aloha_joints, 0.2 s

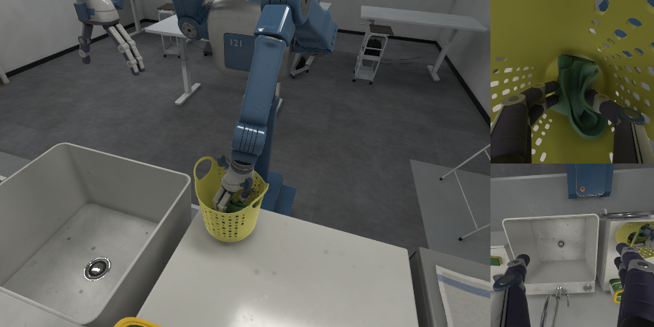R joints 161 0 84 0 -76 -90, 547 -225 392, 0 0 -100, 0 100 0, 126, tips 0 -75 146, 12 74 147, -12 74 147. L joints 124 -13 87 27 -31 -42, 608 109 59, 10 -14 -99, -85 50 -15, 41, tips 0 30 145, 12 -28 146, -12 -28 147. Torso joints 774. Camera 1067 277 650, -72 -21 -66, -31 95 4
[2.162, -0.229, 1.512, 0.472, -0.541, -0.730, 0.32, 0.000, 0.030, 0.145, 0.012, -0.028, 0.146, -0.012, -0.028, 0.147, 2.809, 0.000, 1.474, 0.000, -1.320, -1.571, 1.00, 0.000, -0.075, 0.146, 0.012, 0.074, 0.147, -0.012, 0.074, 0.147, 0.774]

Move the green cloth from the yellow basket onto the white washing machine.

[2.173, -0.229, 1.535, 0.515, -0.513, -0.772, 0.32, 0.000, 0.030, 0.145, 0.012, -0.028, 0.146, -0.012, -0.028, 0.146, 2.809, 0.001, 1.473, -0.001, -1.320, -1.571, 1.00, 0.000, -0.075, 0.146, 0.012, 0.074, 0.147, -0.012, 0.074, 0.147, 0.774]
